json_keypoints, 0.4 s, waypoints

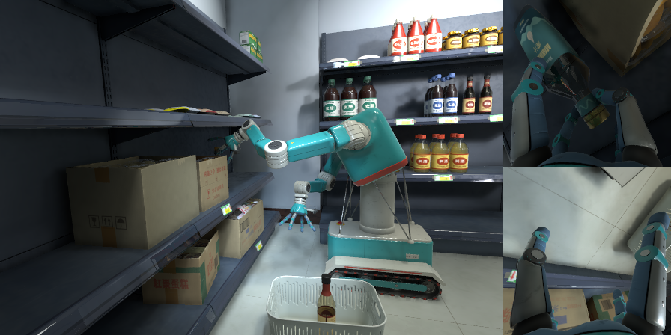R 390 136 262, 11 35 -93, 28 89 37, 126, tips 0 -73 123, 95 0 110, 0 72 123, -95 0 110. L 775 185 659, 84 2 -54, -2 100 0, 22, tips 0 18 122, 76 0 121, 0 -17 123, -76 0 121. Camera 176 1565 772, 29 -95 -13, -96 -29 -4
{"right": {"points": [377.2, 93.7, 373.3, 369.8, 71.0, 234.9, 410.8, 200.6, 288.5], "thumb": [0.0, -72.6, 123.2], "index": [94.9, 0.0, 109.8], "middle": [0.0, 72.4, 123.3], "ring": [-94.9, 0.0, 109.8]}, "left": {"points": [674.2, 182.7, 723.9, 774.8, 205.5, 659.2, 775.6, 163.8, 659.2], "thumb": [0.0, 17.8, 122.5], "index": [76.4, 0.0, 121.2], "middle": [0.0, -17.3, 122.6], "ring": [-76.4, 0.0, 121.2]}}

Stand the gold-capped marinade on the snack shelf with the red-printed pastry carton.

{"right": {"points": [376.2, 93.8, 373.5, 369.4, 70.9, 235.1, 410.1, 200.5, 288.7], "thumb": [0.0, -72.5, 123.2], "index": [96.6, 0.0, 108.7], "ring": [-96.6, 0.0, 108.7]}, "left": {"points": [678.1, 181.1, 724.6, 779.0, 196.4, 660.1, 779.5, 169.2, 660.1], "thumb": [0.0, 2.5, 114.3], "index": [76.9, 0.0, 120.9], "middle": [0.0, 4.0, 110.3], "ring": [-76.9, 0.0, 120.9]}}
